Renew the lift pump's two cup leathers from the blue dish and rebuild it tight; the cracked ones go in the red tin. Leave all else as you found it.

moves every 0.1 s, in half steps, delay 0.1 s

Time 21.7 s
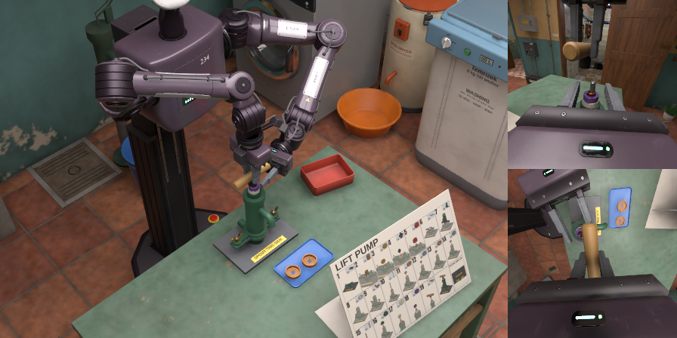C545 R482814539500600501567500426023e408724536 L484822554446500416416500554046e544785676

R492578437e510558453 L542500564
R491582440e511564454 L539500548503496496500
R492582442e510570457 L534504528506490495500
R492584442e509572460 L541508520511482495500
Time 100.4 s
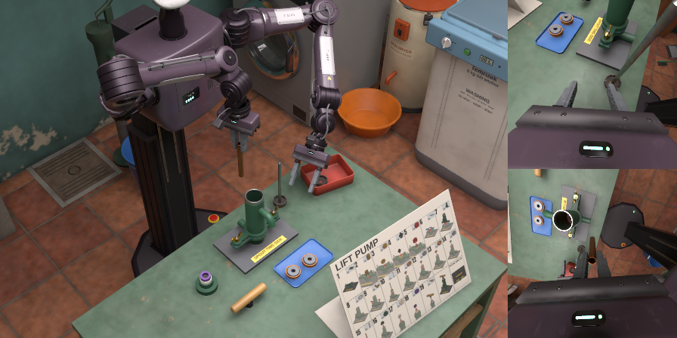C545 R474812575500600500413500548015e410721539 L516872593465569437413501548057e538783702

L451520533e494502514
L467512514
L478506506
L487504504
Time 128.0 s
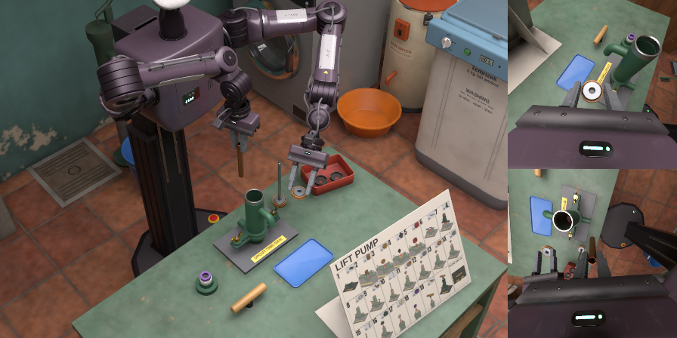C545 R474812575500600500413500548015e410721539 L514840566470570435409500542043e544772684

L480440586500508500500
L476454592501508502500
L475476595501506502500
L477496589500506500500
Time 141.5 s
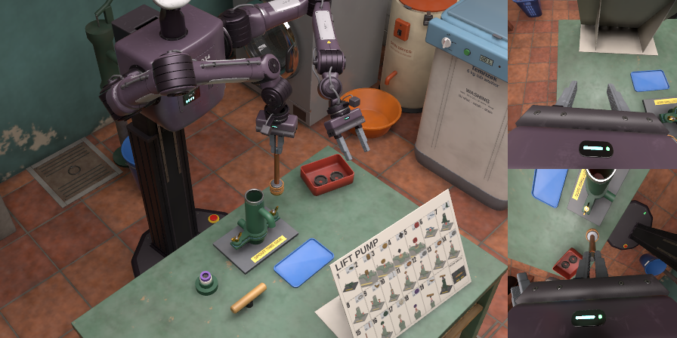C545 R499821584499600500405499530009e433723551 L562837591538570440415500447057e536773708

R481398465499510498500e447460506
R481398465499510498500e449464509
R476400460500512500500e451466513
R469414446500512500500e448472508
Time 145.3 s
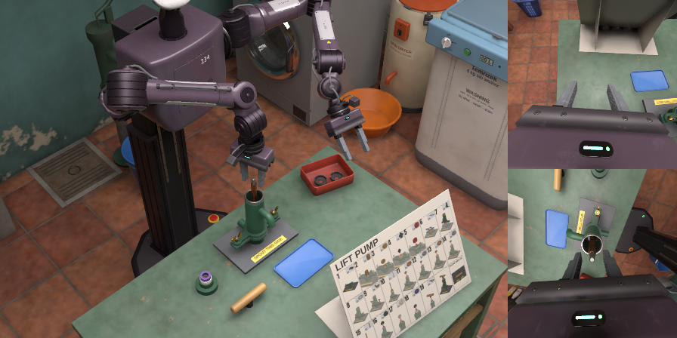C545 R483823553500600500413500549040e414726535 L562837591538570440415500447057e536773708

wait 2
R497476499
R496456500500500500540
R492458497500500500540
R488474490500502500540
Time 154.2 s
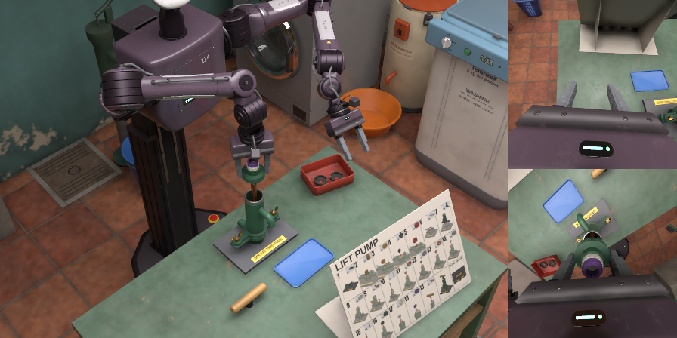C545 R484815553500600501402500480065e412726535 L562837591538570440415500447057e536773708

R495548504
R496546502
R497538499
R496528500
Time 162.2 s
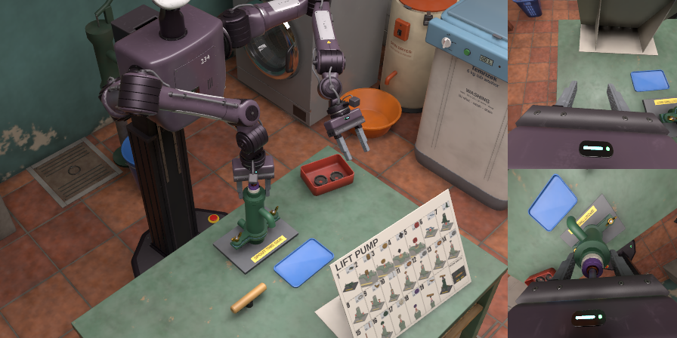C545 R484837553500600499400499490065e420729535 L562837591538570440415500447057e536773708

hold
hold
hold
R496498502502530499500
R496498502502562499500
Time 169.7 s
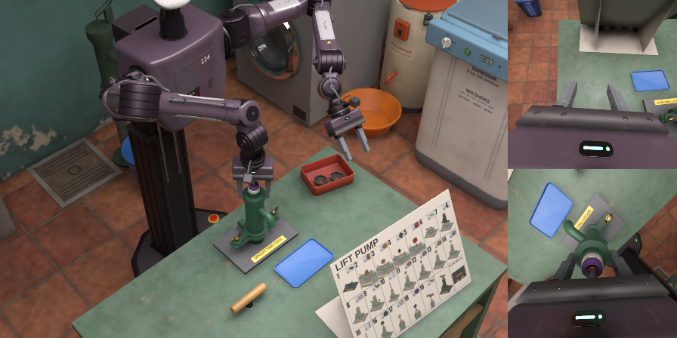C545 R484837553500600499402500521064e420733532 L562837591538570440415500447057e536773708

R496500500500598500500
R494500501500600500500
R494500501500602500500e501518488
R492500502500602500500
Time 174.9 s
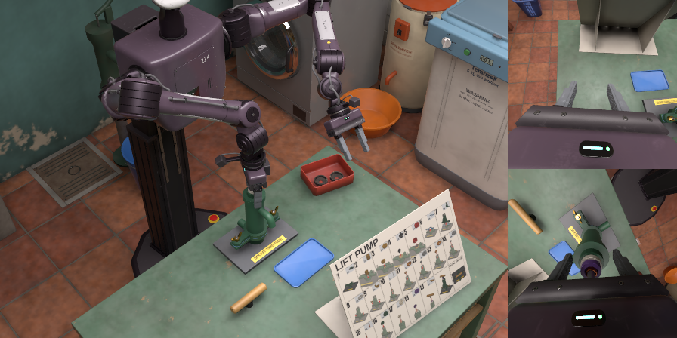C545 R484838553499600500458500591076e420731534 L562837591538570440415500447057e536773708

R497500499500400500500e502508495
R497498499500400500500
R497500499500400500500e501504497
R498498501500412500500
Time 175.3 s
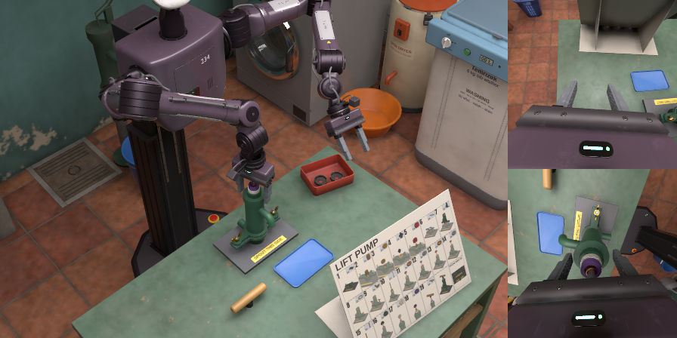C545 R483838553499600499406500535076e420731534 L562837591538570440415500447057e536773708

R496498502500428500473
R496498500500456500500
R496500500500482500500
hold
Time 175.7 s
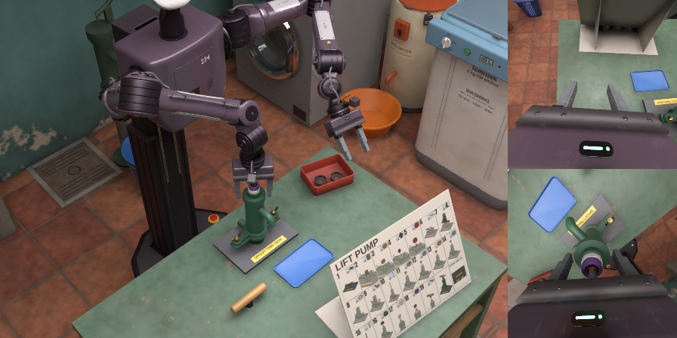C545 R483838553500600499400500491076e420730535 L562837591538570440415500447057e536773708

hold
hold
hold
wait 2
R497498499500530500500
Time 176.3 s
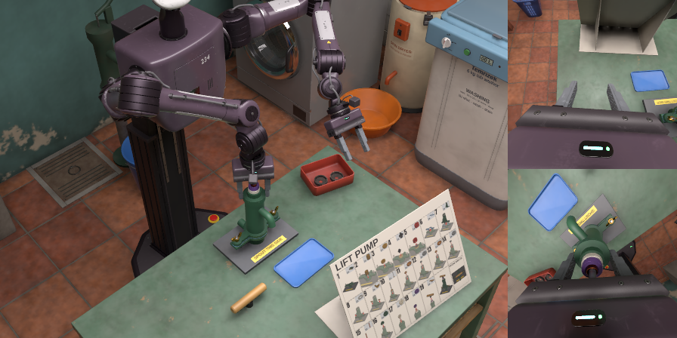C545 R484838553500600499401500490064e420730535 L562837591538570440415500447057e536773708

R497498499500560500500
R496498500500580500500
R496498500500592500500
R496498500500596500500
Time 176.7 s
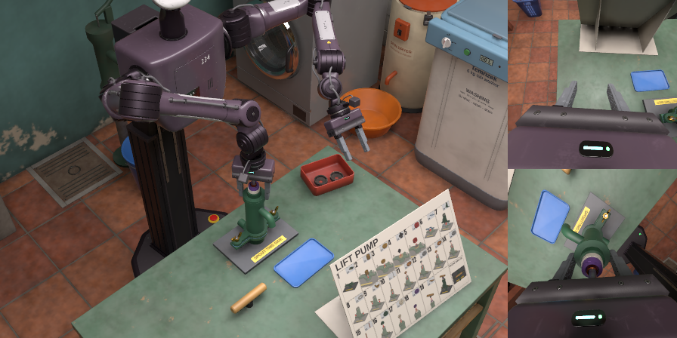C545 R484838553500600499407500537064e420734532 L562837591538570440415500447057e536773708

R494498501500598500500
R494498501500598500500
R492498502499598498500e500518487
R492498502499598498500e499516489
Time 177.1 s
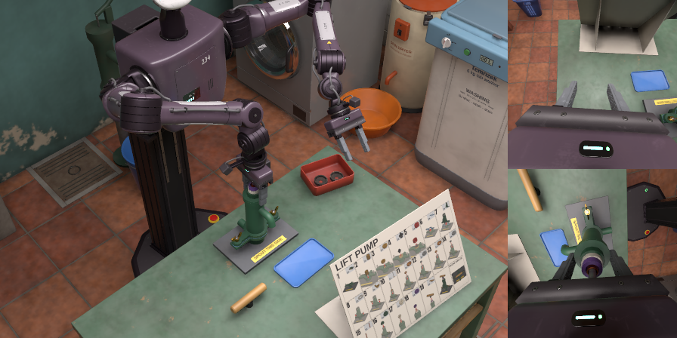C545 R484838553499600500458500591064e420739528 L562837591538570440415500447057e536773708

R490498503500598500500e502518490
R491498504500598500500e502520490
R491498504500598500500e502520490
R490498507500598500500e505520491
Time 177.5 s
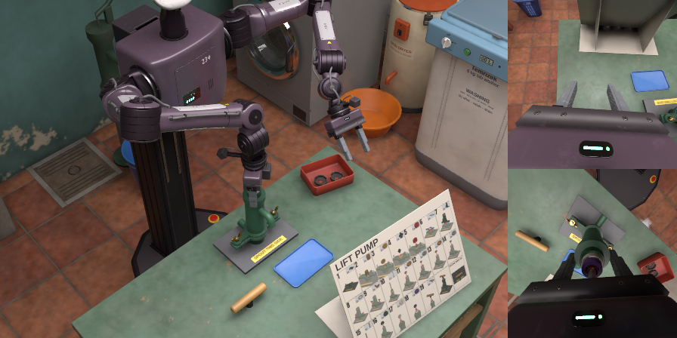C545 R484838552500600500532500595064e419743526 L562838591538570440415500447057e536773708

R490498507500598500500e505520493
R491498509501596502500e504506498
R491498509501596502500e506498504
R494498510501596502500e506506499
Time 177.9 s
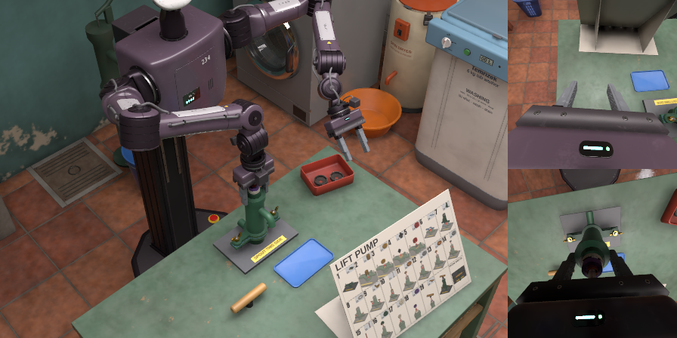C545 R484838552500600500588500547064e419744525 L562837591538570440415500447057e536773708

R494498510502598499500e505502502
R495498512502598499500e504496505
R496498511502596499500e504506498
R496498511502596499500e505512496
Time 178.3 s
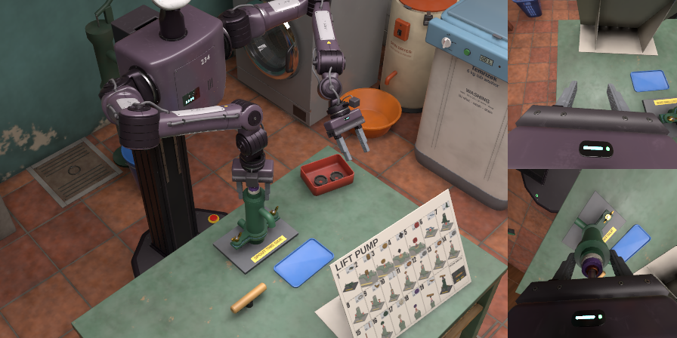C545 R483838552500600500596500473064e419745525 L562837591538570440415500447057e536773708

R498498510502596499500e504498503
R498498510502592499500e504500503
R500498509501586497500e503510496
R500498509501576497500e504502500
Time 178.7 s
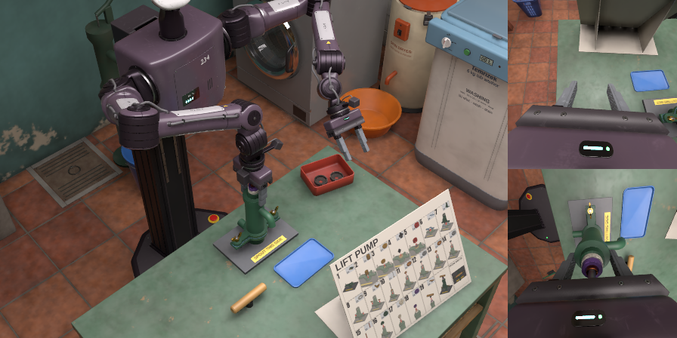C545 R483838552500600500554500416064e419745524 L562837591538570440415500447057e536773708

R502498508501562497500e503492505
R499498507499552498500e504496505
R496498506500548500500
R496498506502536499500
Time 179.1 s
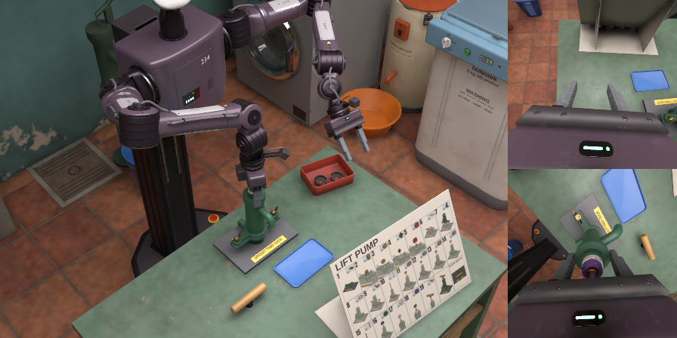C545 R484838553500600499514499401064e419744525 L562837591538570440415500447057e536773708

R495498504502526499500
R494500505501516502500
hold
hold
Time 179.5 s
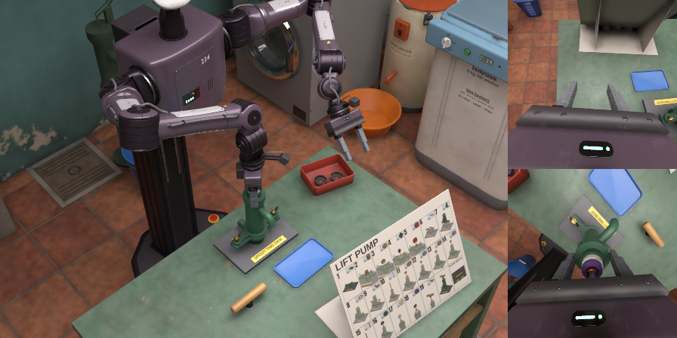C545 R484838553500600500499500400064e419745524 L562837591538570440415500447057e536773708

R498498501500500500500
hold
hold
hold
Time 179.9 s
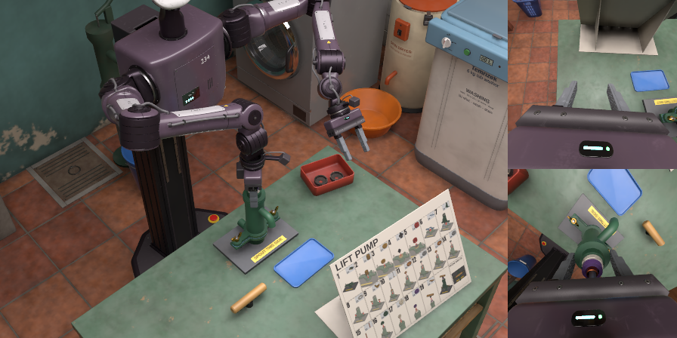C545 R484838553500600500499500400064e419745524 L562837591538570440415500447057e536773708

R498498501500500500520
hold
hold
hold
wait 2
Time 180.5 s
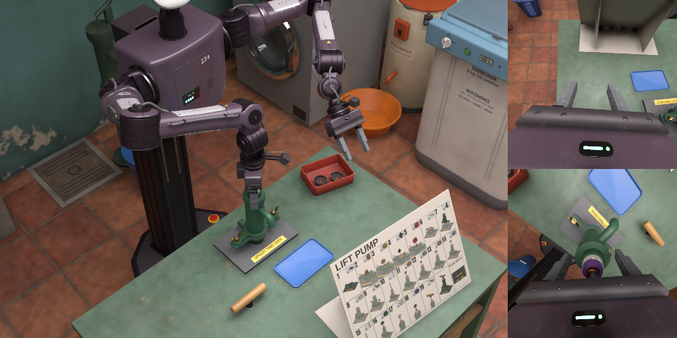C545 R484838553500600500499500400084e419745524 L562837591538570440415500447057e536773708

hold
R496478502502502499500e495480507
R495450504e486458516
R495422503e480446523
R495406503500500500472e477436531
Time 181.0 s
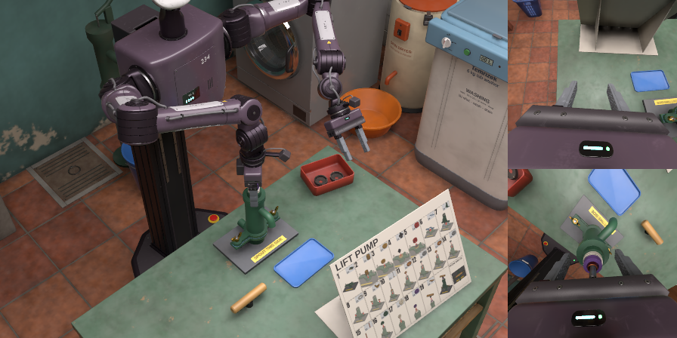C545 R484831553500600500498500400084e416737528 L562838591538570440415500447057e536773708

R493414499e476440532
R488438493e476456528
R474474479500494500500e469478510
R459508467500484500500e462500490
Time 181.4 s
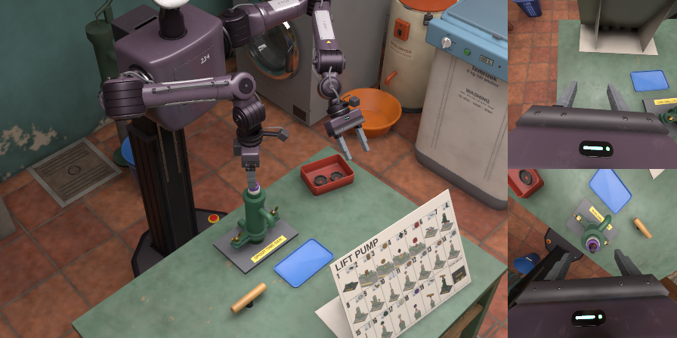C545 R482814552501600500499500400069e409727533 L562837591538570440415500447057e536773708

R447536450500478500500e456518475
R441554438500476500500e455536467
R455566431500474500500
R477572426500472500500
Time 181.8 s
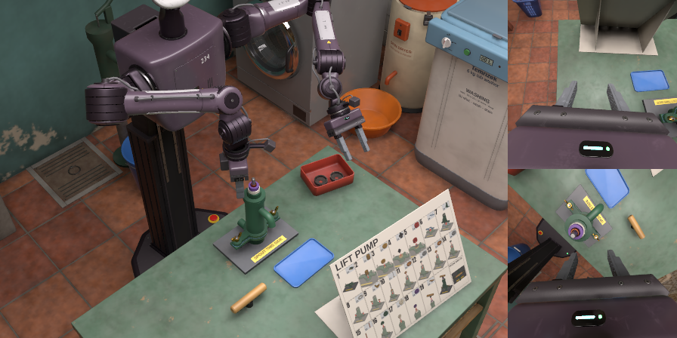C545 R471824540501600501516501401056e399734526 L562837591538570440415500447057e536773708

R497576426498472501500
R509576427498474501500e524556472
R516576428500474500500e527566469
R516578428499474498500e529572473
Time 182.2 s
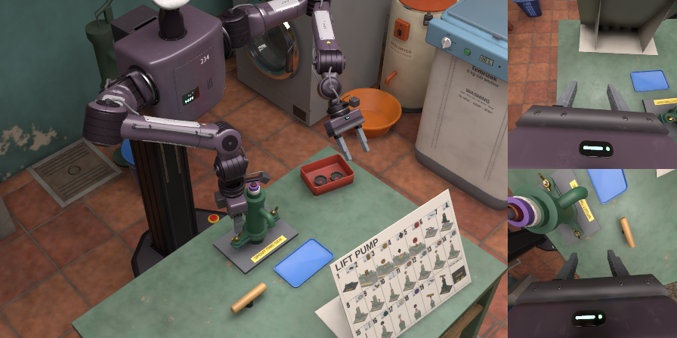C545 R471841524500600501536501407056e402745520 L562837591538570440415500447057e536773708

R516578428497474499500e530570479
R516576428499474498500e535568485
R517572429499476498500e539558492
R518568433499476498500e540558496
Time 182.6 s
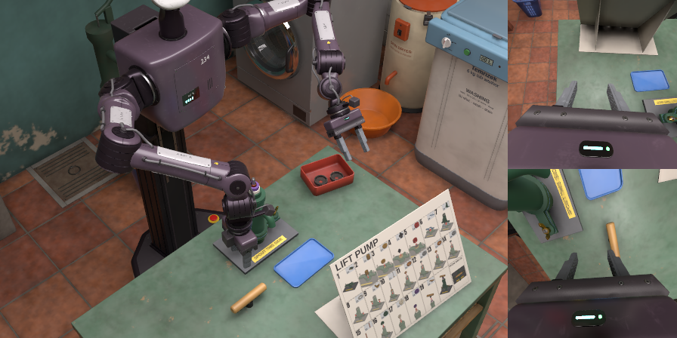C545 R475858507499600501554501416056e409759517 L562837591538570440415500447057e536773708

R515554448499482498500e538552499
R510538466497488499500
R506520481497492499500
R503508492499496498500
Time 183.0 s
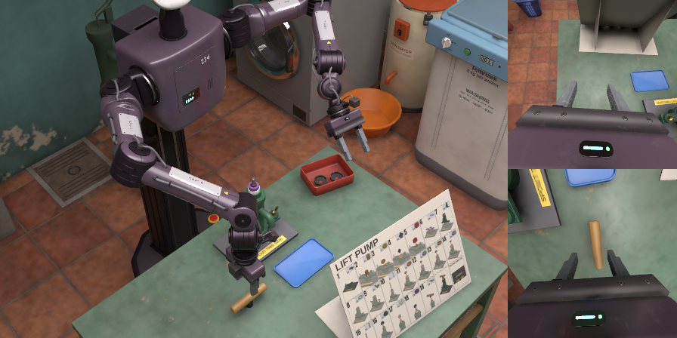C545 R478869497499600501564501423056e414766517 L562837591538570440415500447057e536773708

R501502497
hold
hold
hold
hold
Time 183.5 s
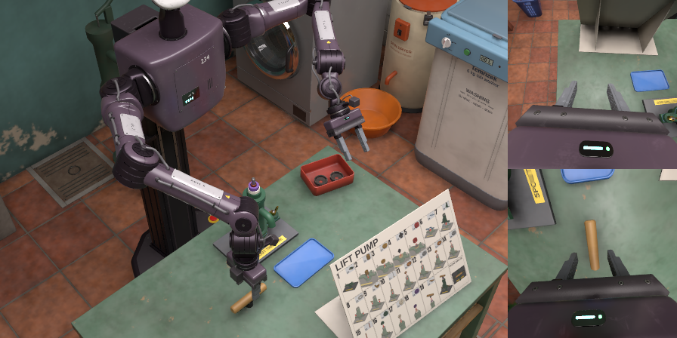C545 R478870496500600500565500424056e414767517 L562837591538570440415500447057e536773708

hold
hold
hold
R499498503
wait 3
R498516501500498500500
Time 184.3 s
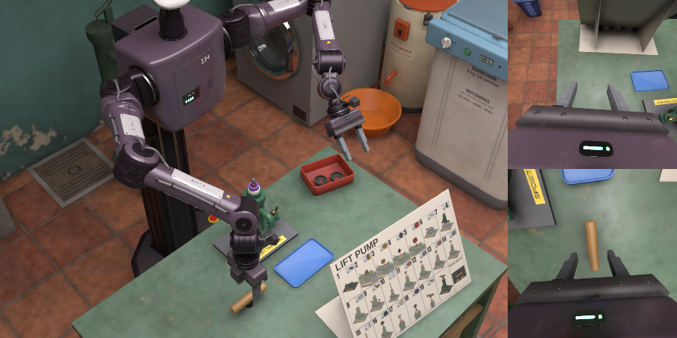C545 R478870496500600500565500424056e414767517 L562837591538570440415500447057e536773708

R497536499500496500500
R497548499
R497548499e513540500
R498538501e512538501
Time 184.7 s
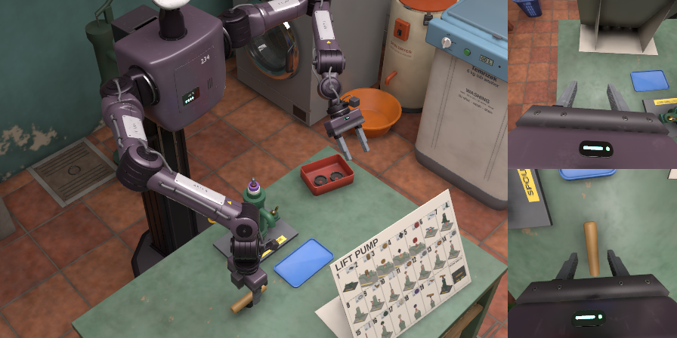C545 R478878496500600501567501425056e417773517 L562837591538570440415500447057e536773708

R496524502
R498512501
R496506502
hold
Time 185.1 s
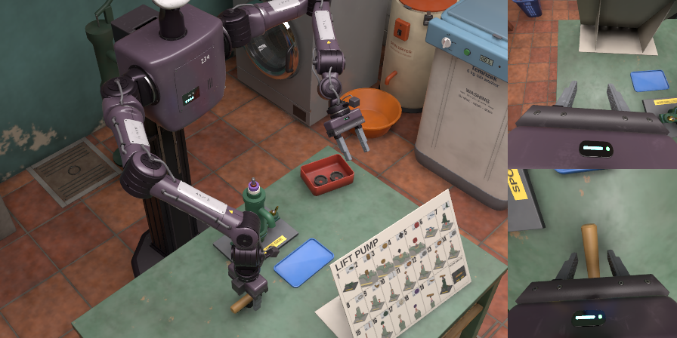C545 R478884496500600501566501425056e417776517 L562837591538570440415500447057e536773708

R498500501500500500460
R498500501500500500460
R498500501500500500460
hold
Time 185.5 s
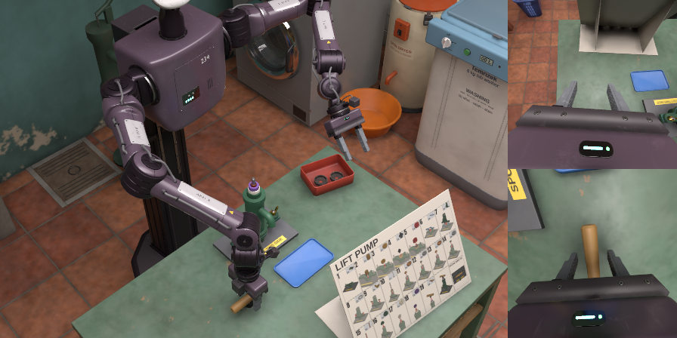C545 R478884496500600501567501425056e418776517 L562837591538570440415500447057e536773708

hold
R496498502499500498461
hold
R498498501500500500500
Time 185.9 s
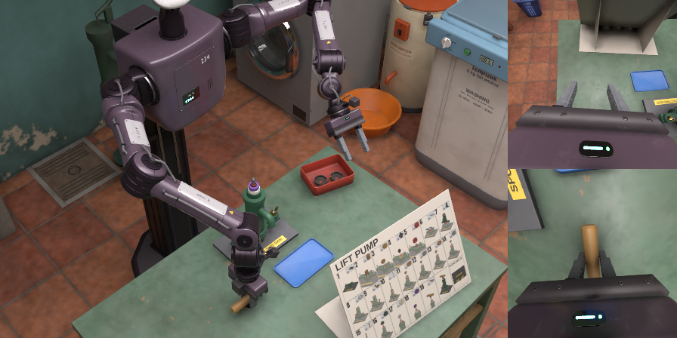C545 R478884496500600500566500425023e417776517 L562837591538570440415500447057e536773708

hold
hold
hold
hold
